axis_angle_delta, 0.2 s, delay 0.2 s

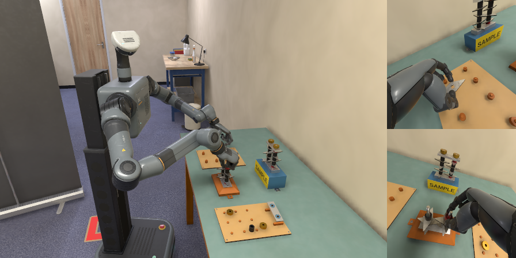R 546 -151 133, -8 33 -94, 100 3 -8, 6, tips 16 31 123, 25 63 125, 6 44 67, -13 41 60. L 537 184 66, -4 -34 -94, -99 -8 7, 11, tips 17 -27 108, 25 -64 109, 6 -45 65, -13 -42 57. Base. Camera 478 -1142 754, -8 91 -40, 100 9 0

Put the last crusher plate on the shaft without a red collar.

right position: 0.1 -0.2 2.4; rotation: 0.84 0.48 0.26 0.1; gripper: 1.1; thumb: 0.1 -0.4 0.0; index: 0.0 0.4 0.0; middle: 0.0 0.0 0.0; ring: 0.0 0.1 -0.1
left position: 0.5 -8.8 3.3; rotation: 0.42 0.56 0.72 1.1; gripper: 0.0; thumb: 0.2 -0.3 -0.2; index: -0.1 0.6 -0.3; middle: 0.0 0.0 0.0; ring: 0.0 0.0 0.0
base: 0.0 0.0 0.0
